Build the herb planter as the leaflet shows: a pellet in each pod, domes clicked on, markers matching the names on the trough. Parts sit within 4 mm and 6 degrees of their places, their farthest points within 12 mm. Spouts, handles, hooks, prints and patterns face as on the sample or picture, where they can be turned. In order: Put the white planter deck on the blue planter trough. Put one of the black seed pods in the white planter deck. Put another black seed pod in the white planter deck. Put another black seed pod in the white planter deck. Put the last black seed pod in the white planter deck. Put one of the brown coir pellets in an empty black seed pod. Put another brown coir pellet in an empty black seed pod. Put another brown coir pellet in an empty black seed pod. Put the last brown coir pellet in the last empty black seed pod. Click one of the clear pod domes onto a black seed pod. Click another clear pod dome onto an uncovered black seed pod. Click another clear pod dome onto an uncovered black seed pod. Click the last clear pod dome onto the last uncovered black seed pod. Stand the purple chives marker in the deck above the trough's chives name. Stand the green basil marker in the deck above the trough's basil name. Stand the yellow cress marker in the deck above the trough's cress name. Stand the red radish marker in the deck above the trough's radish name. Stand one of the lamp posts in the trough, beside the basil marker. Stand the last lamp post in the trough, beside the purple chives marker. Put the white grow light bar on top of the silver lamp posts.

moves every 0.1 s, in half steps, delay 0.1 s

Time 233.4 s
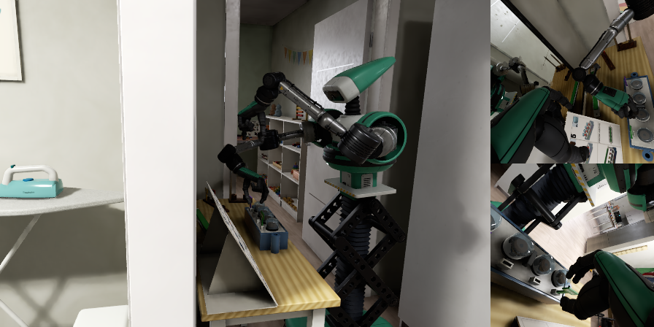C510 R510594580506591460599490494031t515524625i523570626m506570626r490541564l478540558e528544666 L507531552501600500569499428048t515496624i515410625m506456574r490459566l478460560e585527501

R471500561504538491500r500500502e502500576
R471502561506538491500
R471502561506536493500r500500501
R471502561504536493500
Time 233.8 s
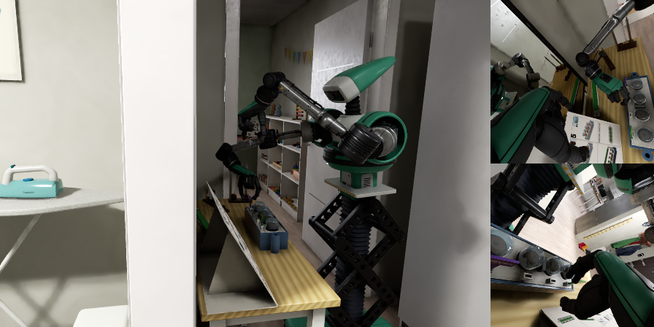C510 R503595594501593463592485464031t515524625i523570626m506570626r490541566l479539559e529545682 L507531552501600500569499428048t515496624i515410625m506456574r490459566l478460560e585527501

R469502561504538493500
R471504561506538491500e516494561
R471502561506536491500
R469502561504536493500
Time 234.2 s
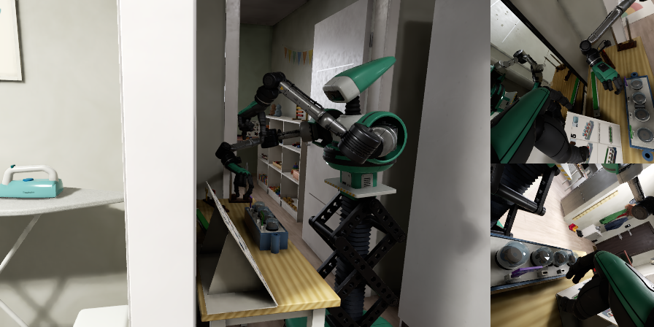C510 R496595607497594466578481440031t515524625i523570626m506570626r490541566l479539559e533544695 L507531552501600500569499428048t515496624i515410625m506456574r490459566l478460560e585527501

R469504559504538493500
R471504559504538491500
R471504561506536491500
R471504561506536493500e522488543
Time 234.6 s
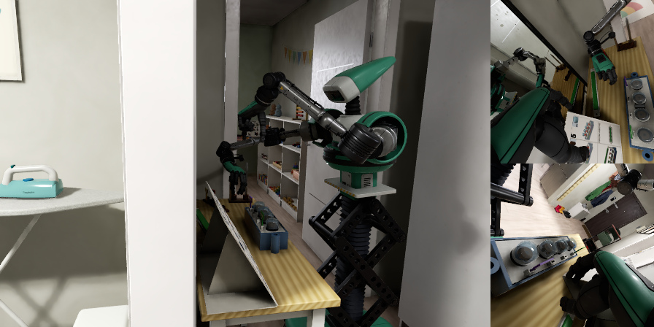C510 R491596618494595470560479423031t515524625i523570626m506570626r490541566l479539559e537544705 L507531551501600500569499428048t515496624i515410625m506456574r490459566l478460560e585527501

R469504561506538493500e522486541
R469504561504538493500e523490537
R469504559504538491500e524492534
R469504559506536493500
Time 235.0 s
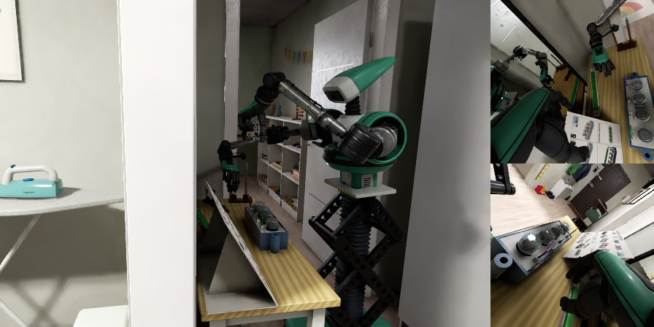C510 R484597631492596474536479409031t515524625i523570626m506570626r490541566l479539559e542542713 L507531551501600500569499428048t515496624i515410625m506456574r490459566l478460560e585527501

R471506561506536493500
R469506561506538493500
R469506561506538491500
R469506559506538493500
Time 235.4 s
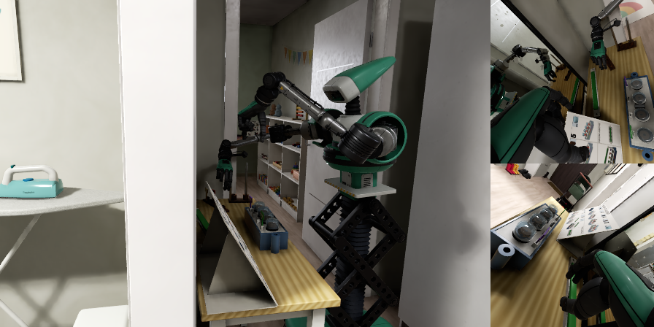C510 R478598644492598480509481402031t515524625i523570626m506570626r490541566l479539559e547540718 L507531552501600500569499428048t515496624i515410625m506456574r490459566l478460560e585527501

R469506559506536493500
R469506561506536493500
R469506561504538493500e513488515
R469508561504538493500e510488512
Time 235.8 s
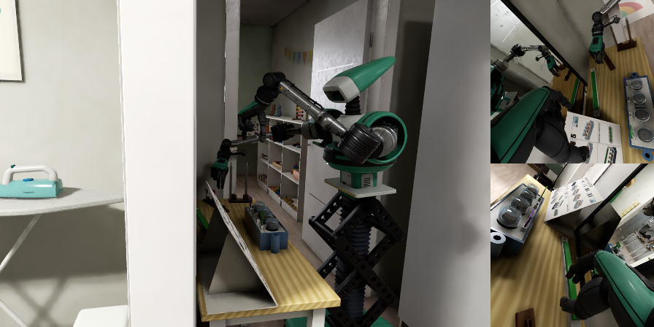C510 R470600658494599486479485403031t515524625i523570626m506570626r490541566l479539559e550539722 L507531551501600500569499428048t515496624i515410625m506456574r490459566l478460560e585527501

R469506561506538493500
R469508561506538491500
R469508559506538493500
R467508559506536493500
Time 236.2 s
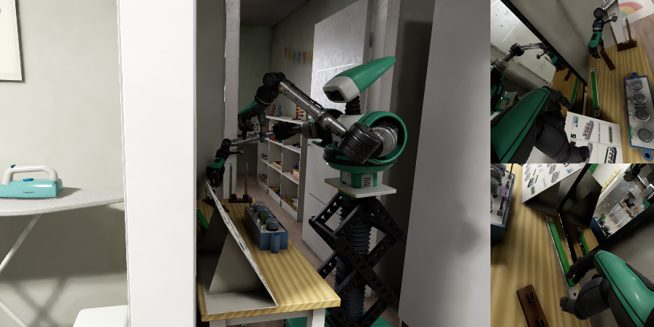C510 R464602671496599491452490413031t515524625i523570626m506570626r490541566l479539559e551537724 L507531552501600500569499428048t515496624i515410625m506456574r490459566l478460560e585527501

R469508561506536493500
R469510561506538493500
R469512561506538493500
R469512559506536493500
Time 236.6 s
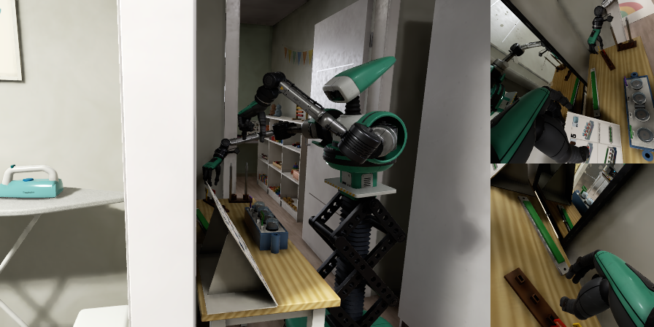C510 R458604682500600494433495426031t515524625i523570626m506570626r490541566l479539559e551537723 L507531552501600500569499428048t515496624i515410625m506456574r490459566l478460560e585527501

R469512559506536493500e489492492
R469514559506538491500
R468514557506536493500
R476520546505530495500
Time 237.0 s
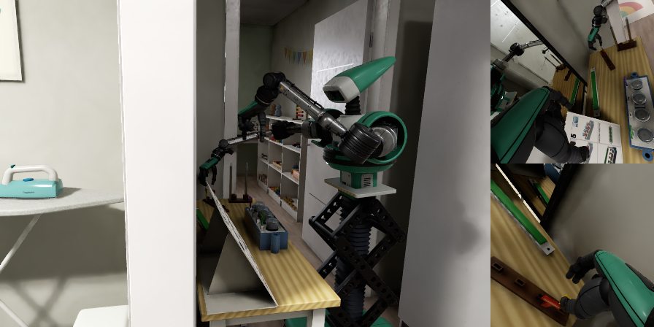C510 R452606695505600497416502446031t515524625i523570626m506570626r490541566l479539559e548537721 L507531552501600500569499428048t515496624i515410625m506456574r490459566l478460560e585527501

R483520533505524495500
R492514519503514496500
R497504505
hold
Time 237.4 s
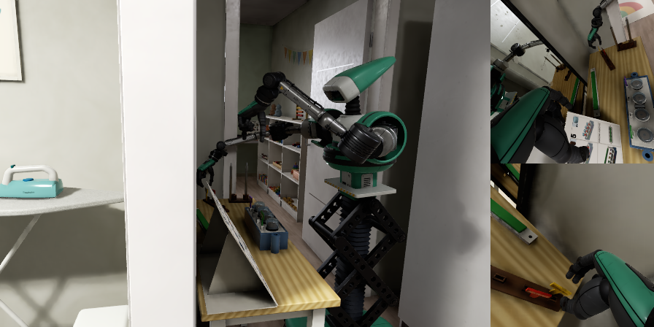C510 R449610701508600498409506459031t515524625i523570626m506570626r490541566l479539559e547538719 L507531552501600500569499428048t515496624i515410625m506456574r490459566l478460560e585527501

hold
hold
R500516502t500504500i500496500m500496500
R500532502502502500500t500507500i500494500m500494500
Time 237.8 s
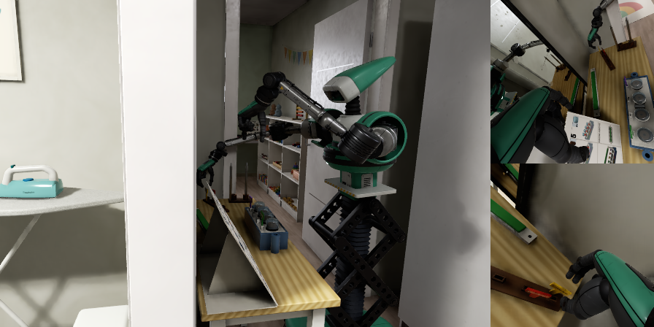C510 R449610701507600498409506459031t515524625i523570626m506570626r490541566l479539559e546538719 L507531552501600500569499428048t515496624i515410625m506456574r490459566l478460560e585527501

R502536500i500494500m500494500
R500526500t500506500i500494500m500494500
R500514500t500506500i500494500m500494500
Rt500505500i500494500m500494500
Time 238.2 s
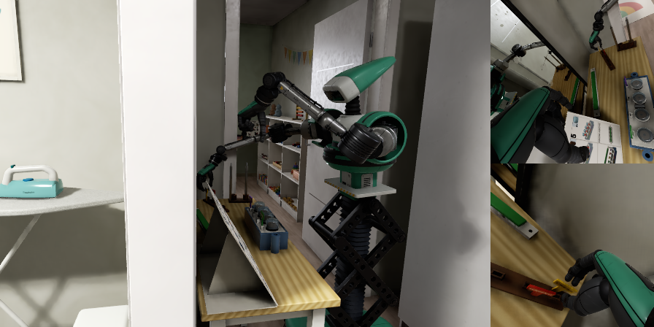C510 R449617701507600499409506460016t515531625i524563626m506562626r490541566l479539559e546541717 L507531552501600500569499428048t515496624i515410625m506456574r490459566l478460560e585527501

Rt500506499i500493499m500494499
Rt500506499i500493499m500494499
Rt500505500i500494500m500494500
Rt500504500i500495500m500495500
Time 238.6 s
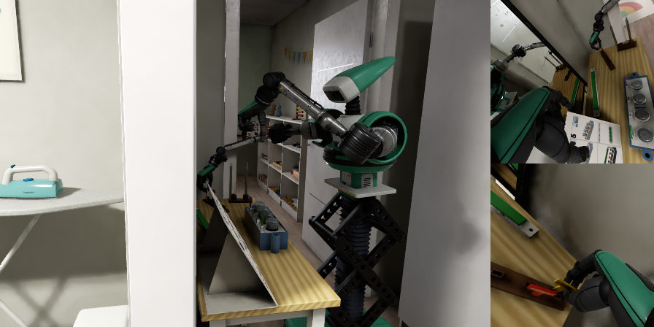C510 R449617701507600499409506460002t515538624i524555625m506555625r490541566l479539559e546541717 L507531552501600500569499428048t515496624i515410625m506456574r490459566l478460560e585527501

Rt500501499i500500499m500499499
Rt501506497i499499498m500499498r500500499l500500499
Rt501511496i499497498m500497497r500500497l500500497
Rt501511496l501500497
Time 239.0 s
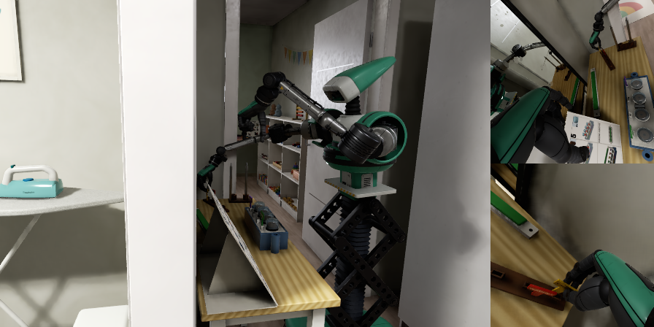C510 R449617701507600499409506460001t515538624i524554625m506554625r490541565l479539559e546541717 L507531551501600500569499428048t515496624i515410625m506456574r490459566l478460560e585527501

Ri499495499m500495498r500500497
Ri499494498r500500497l501501497
hold
Rr500500497
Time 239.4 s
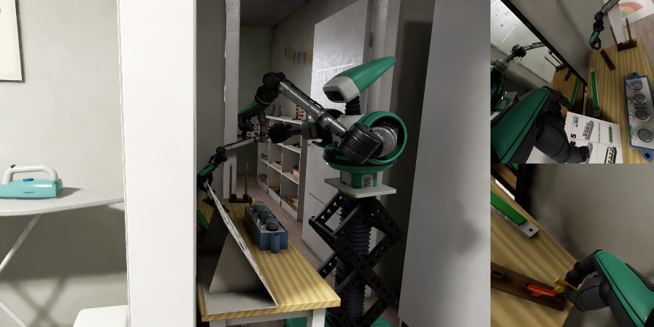C510 R449617701507600499409506460000t515539624i524554625m507554625r490540561l479539555e546541717 L507531551501600500569499428048t515496624i515410625m506456574r490459566l478460560e585527501

Rr500500497l500500498
hold
hold
R500494500r500501498l500501499
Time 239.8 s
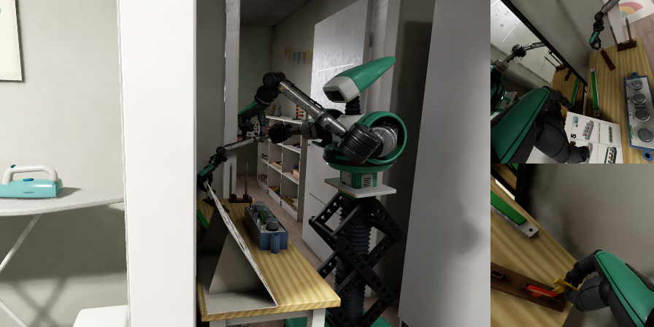C510 R449617701507600499409506460000t515539624i524553625m507554625r490540558l479540553e546541717 L507531552501600500569499428048t515496624i515410625m506456574r490459566l478460560e585527501

R500472500
R503448495
R519444467r499501499l500501499
R536452436498502498500e526466530
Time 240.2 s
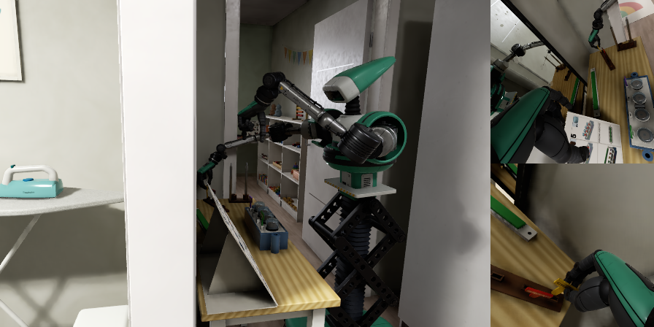C510 R449610700507600499408506460000t515539624i524553625m507554625r490541557l479541552e548537721 L507531552501600500569499428048t515496624i515410625m506456574r490459566l478460560e585527501

R549464412498504498500e527468528
R553472403498506498500r500501499e520476521
R556480399498506498500e514484513
R556482399498506498500e505488505
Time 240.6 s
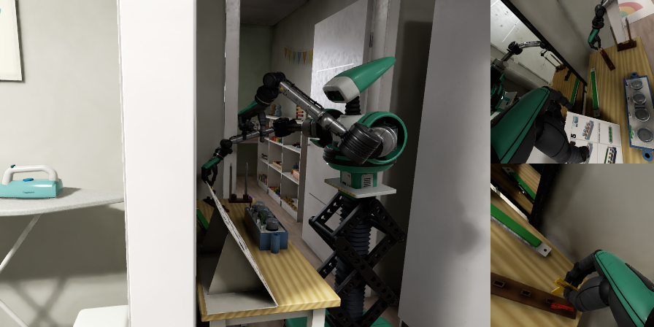C510 R461602679508600498407507463000t515539624i524553625m507554625r490542556l478542551e552531725 L507531551501600500569499428048t515496624i515410625m506456574r490459566l478460560e585527501

R556484399498506498500
R556482399498504498500
R556486399499504496500
R556486399499506496500
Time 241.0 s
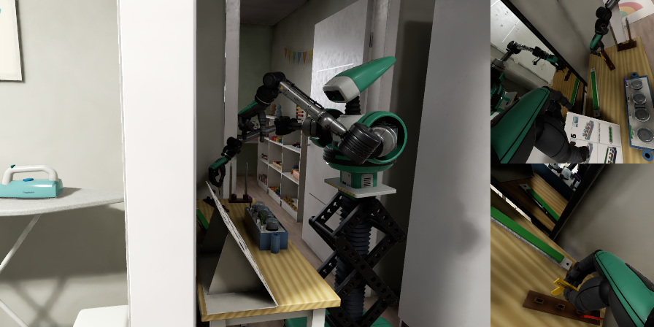C510 R471600661509600497406507466000t515539624i524553625m507554625r490543556l478542551e552530724 L507531552501600500569499428048t515496624i515410625m506456574r490459566l478460560e585527501

R556488397498506498500e476494479
R556488399498504498500e469492471
R556488399498504498500e465492464
R556490399499506496500
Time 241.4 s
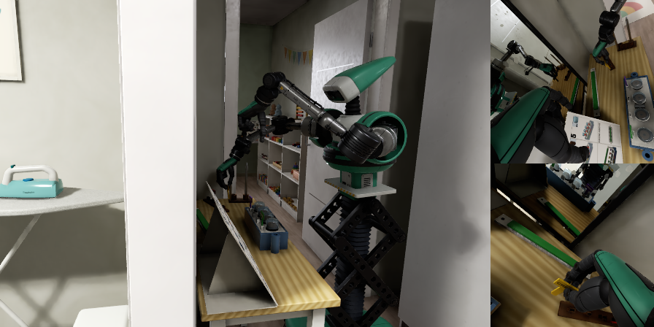C510 R482597640510599496405509469000t515539624i524553625m507554625r490543556l478542551e545529719 L507531551501600500569499428048t515496624i515410625m506456574r490459566l478460560e585527501

R556490399
R556492399500504498500
R556492399500506498500
R556494399498506498500e457498424
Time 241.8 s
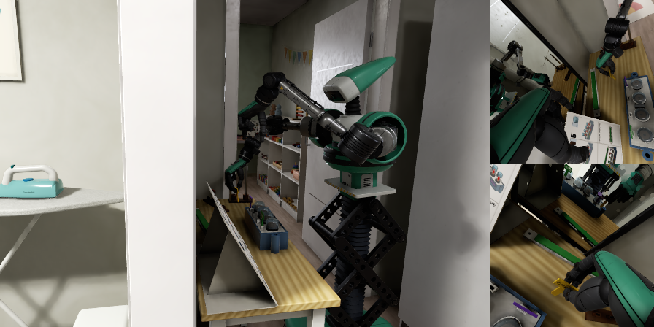C510 R494595619512599496404510473000t515539624i524553625m507554625r490543556l478542551e536530707 L507531552501600500569499428048t515496624i515410625m506456574r490459566l478460560e585527501

R556494399498504498500e460496418
R556496399498504498500e464498411
R556500399500506498500
R553504403500506500500
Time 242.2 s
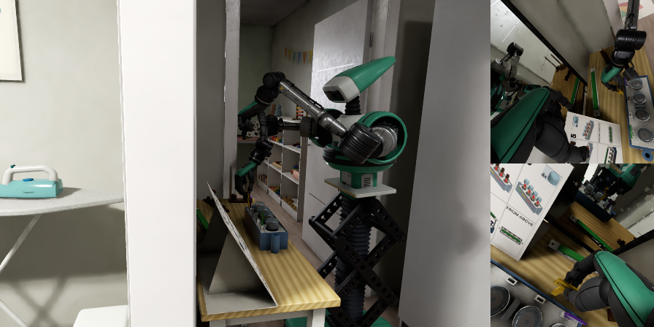C510 R506594598513599494403512477000t515539624i524553625m507554625r490543556l478542551e529530688 L507531552501600500569499428048t515496624i515410625m506456574r490459566l478460560e585527501

R546510418498504500500t502509497m499495497
R534516438
R519512467
Re499496485
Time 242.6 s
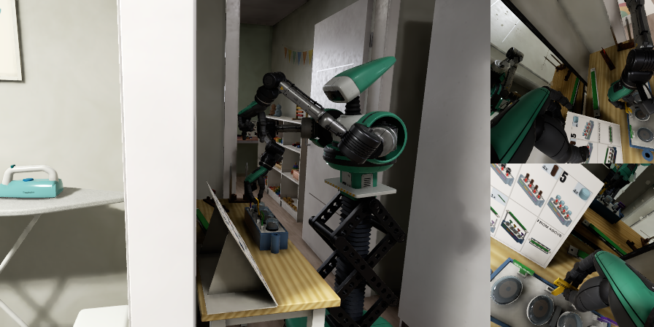C510 R514597582514599494403512479000t516539624i524553625m506554625r490543556l478542551e527533675 L507531551501600500569499428048t515496624i515410625m506456574r490459566l478460560e585527501

R500500502500502500500
hold
hold
hold
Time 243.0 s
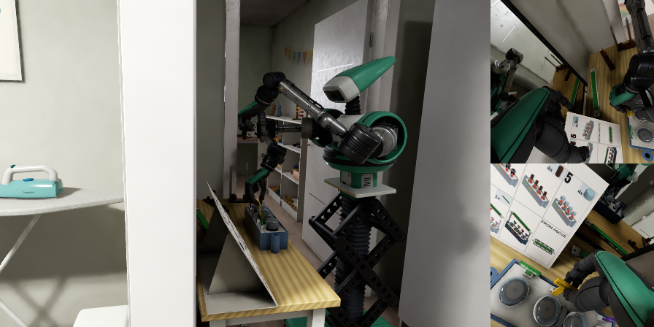C510 R514597582513599494403512480000t516539624i524553625m506554625r490543556l478542551e526532674 L507531552501600500569499428048t515496624i515410625m506456574r490459566l478460560e585527501

R502498498500500508500
R506496499499500516500
R508494500499498522500
R506496499500498520500
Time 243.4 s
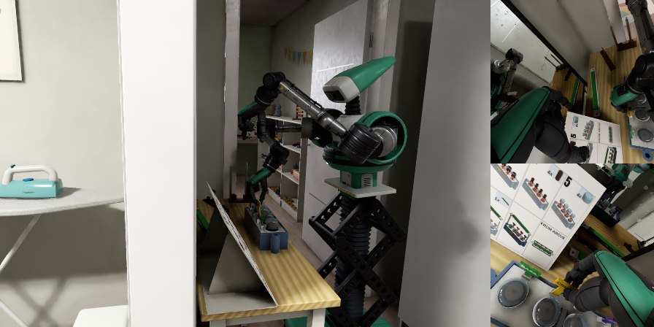C510 R515597582504600493402503480000t516539624i524553625m506554625r490543556l478542551e526531674 L507531551501600500569499428048t515496624i515410625m506456574r490459566l478460560e585527501

R504498499499500512500
hold
hold
hold
R502502502499502504500
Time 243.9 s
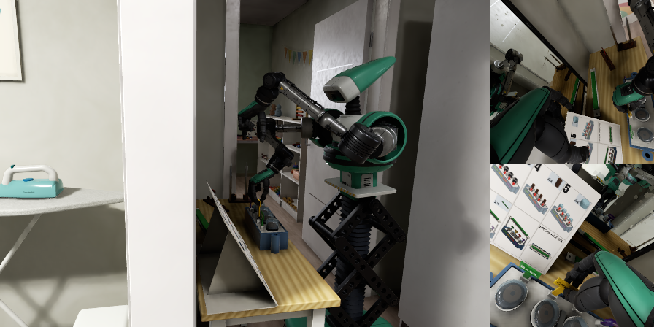C510 R515597581499600493402497480000t516539624i524553625m506554625r490543556l478542551e526531673 L507531551501600500569499428048t515496624i515410625m506456574r490459566l478460560e585527501

R501506504498504508500
R499508504499504506500
R497508504
R496512501
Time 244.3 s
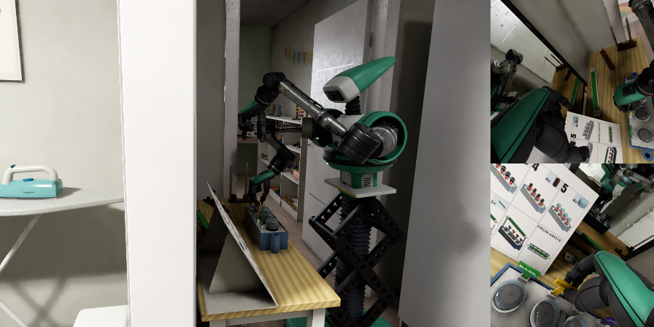C510 R515598582495600492402494482000t516539624i524553625m506554625r490543556l478542551e526532673 L507531551501600500569499428048t515496624i515410625m506456574r490459566l478460560e585527501

R496512501
R498508502
hold
hold
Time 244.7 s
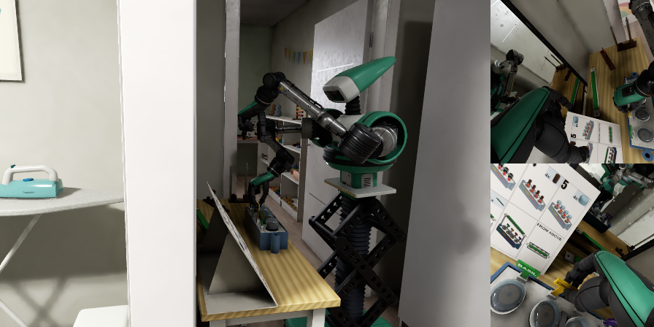C510 R514600582495600492402494482000t516539624i524553625m506554625r490543556l478542551e526533673 L507531551501600500569499428048t515496624i515410625m506456574r490459566l478460560e585527501

hold
R502508498502502500500
R502514498t501509497m500496499
R502518498
R500514498
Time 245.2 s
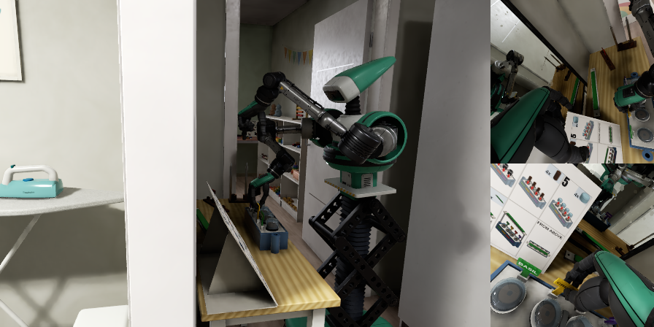C510 R514602582495600493402494483000t516539624i524553625m506554625r490543556l478542551e527535671 L507531551501600500569499428048t515496624i515410625m506456574r490459566l478460560e585527501

R500508500
hold
hold
hold
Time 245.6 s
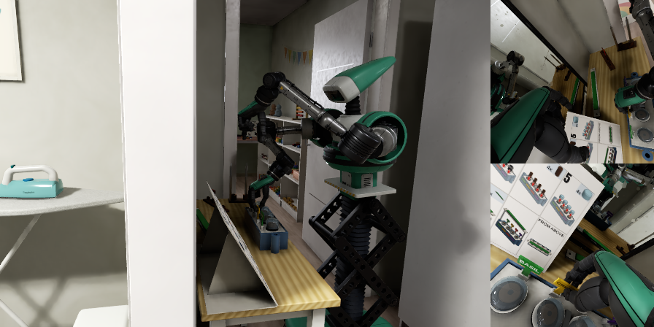C510 R514603582495600493402494483000t516539624i524553625m506554625r490543556l478542551e527535671 L507531552501600500569499428048t515496624i515410625m506456574r490459566l478460560e585527501

R502498500t500505499i499497499m500498499
R502496500t501500500i500499500m500499500
Rt500499500i500501500m500501500
R500494500t500499500i500502500m500502500e499490496
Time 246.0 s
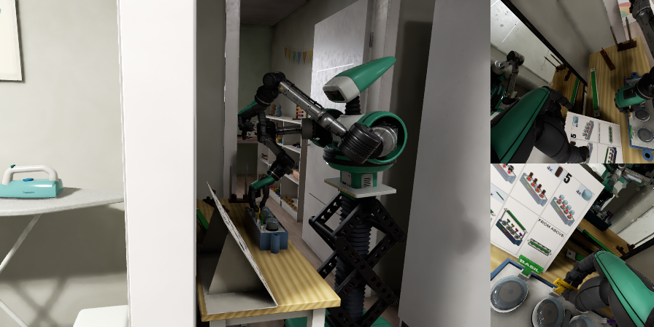C510 R515603582495600493402494483002t516537624i524554625m507554626r490543556l478542551e527535671 L507531551501600500569499428048t515496624i515410625m506456574r490459566l478460560e585527501

R500490500t500498500i500503500m500503500
R500482500t500498500i500503500m500503500
R499464504t500491500i500509500m500510500r500500503l500500502
R493450515500498498500t500487500i500513500m500513500r500499504l500499503
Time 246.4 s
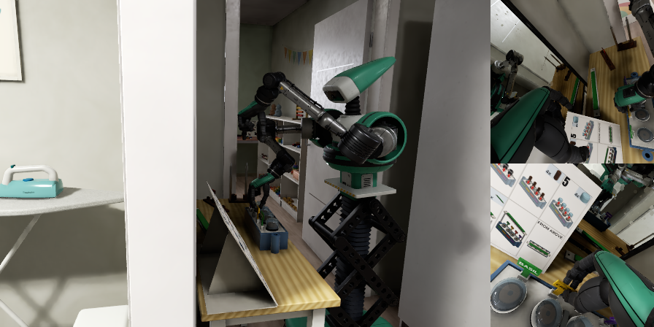C510 R514598583495600493402494482013t516532624i524560625m507561625r490542557l478542552e526533672 L507531551501600500569499428048t515496624i515410625m506456574r490459566l478460560e585527501

R478458546499494496500t500489500r500498507l501497504
R459478579499492496500l501498505e514478599
R450492600499490494500r500500504l500500503e525480614
R448500603497488493500r500500502l500500503
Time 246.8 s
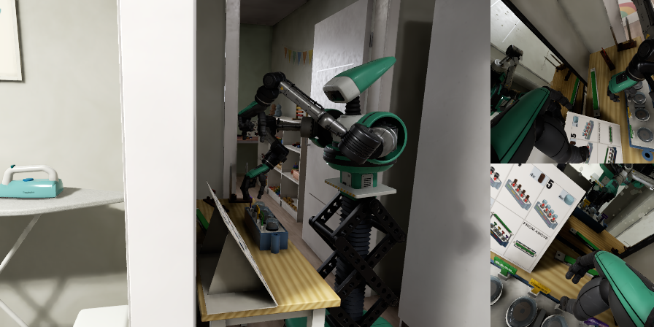C510 R506593599499600492403497476031t516524624i524569625m507570626r490541564l478540557e529528689 L507531552501600500569499428048t515496624i515410625m506456574r490459566l478460560e585527501

R450504604497488493500r500500502
R450506602499490494500l501499502
R448506602499490494500r500500502e552496584
R446508601497490495500e554494575
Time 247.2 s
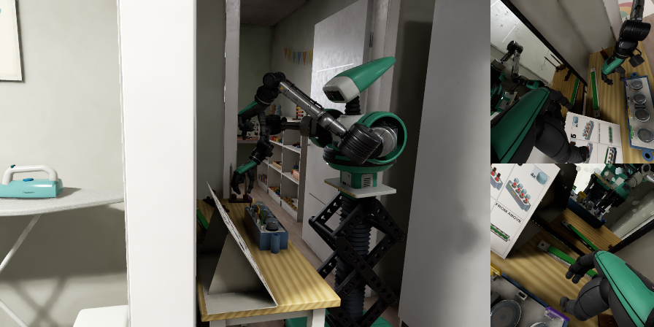C510 R496595620504600491405501469031t515523624i524569625m507570626r490541566l479539559e539528711 L507531551501600500569499428048t515496624i515410625m506456574r490459566l478460560e585527501

R448510602497490495500l500500501
R448510602499488496500
R450512602499488494500
R448512602499490494500
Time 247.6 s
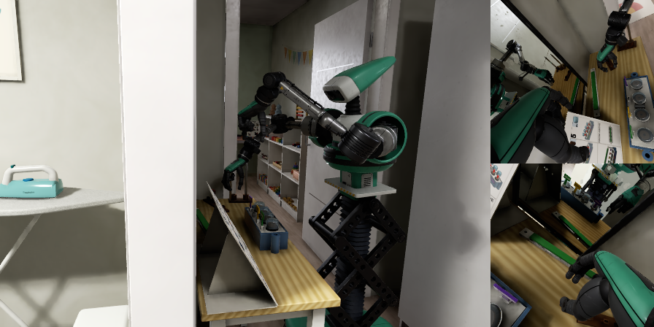C510 R486597639508599490408504462031t515523624i524569625m507570626r490541566l479539560e550528723 L507531552501600500569499428048t515496624i515410625m506456574r490459566l478460560e585527501

R448512602497490493500
R448514602497488495500
R448516602499488496500
R448516602499488496500e504502503
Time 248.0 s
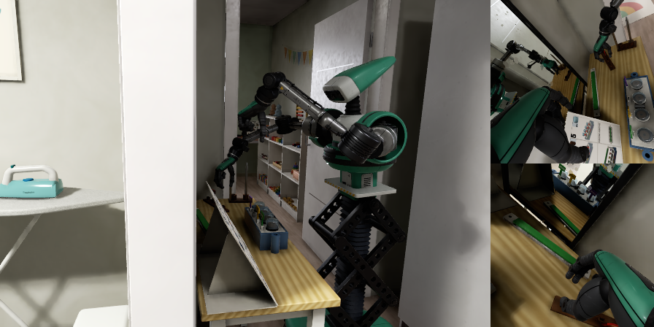C510 R476600660513599490411507455031t515523624i524569625m507570626r490541566l479539560e555530727 L507531552501600500569499428048t515496624i515410625m506456574r490459566l478460560e585527501

R449518600499488496500
R449520600499488496500
R451524598499488494500
R451526596499488496500
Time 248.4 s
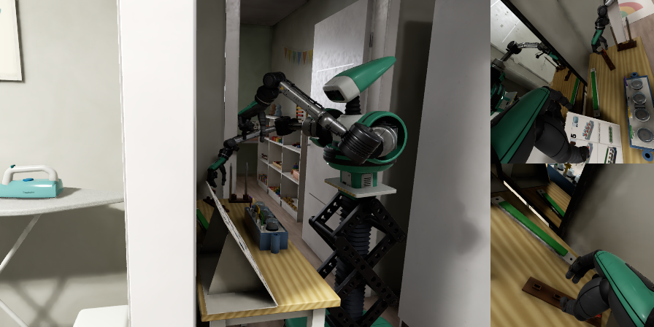C510 R464605683519598490416510447031t515523624i524569625m507570626r490541566l479539560e552532725 L507531552501600500569499428048t515496624i515410625m506456574r490459566l478460560e585527501

R459530579499490496500
R469530559500494498500
R485518532500496500500
R496506511
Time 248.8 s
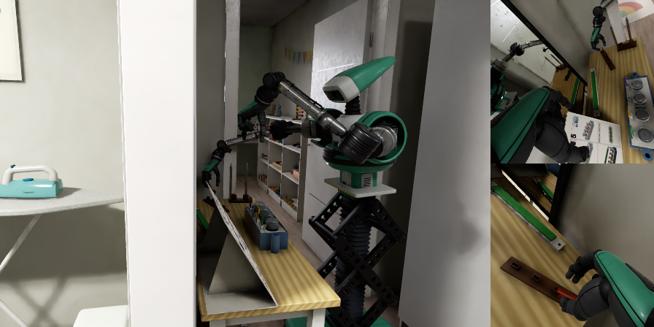C510 R459610693521597489419511443031t515523624i524569625m507570626r490541566l479539560e547537719 L507531552501600500569499428048t515496624i515410625m506456574r490459566l478460560e585527501

hold
R500498500502500500500
hold
R500502500t500503500i499497500m500497500
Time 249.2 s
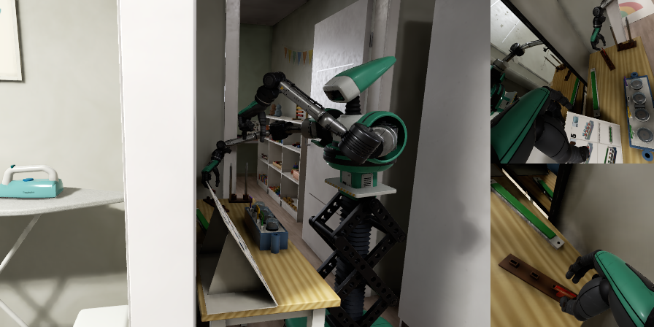C510 R459610694521597490419511443031t515523624i524569625m507570626r490541566l479539560e547537719 L507531551501600500569499428048t515496624i515410625m506456574r490459566l478460560e585527501

R500518502t500505500i499495500m500494500
R499534504500502500500
R501538504t499504500i500495500m500494500e492510490
R502528502t499504500i500495500m500494500
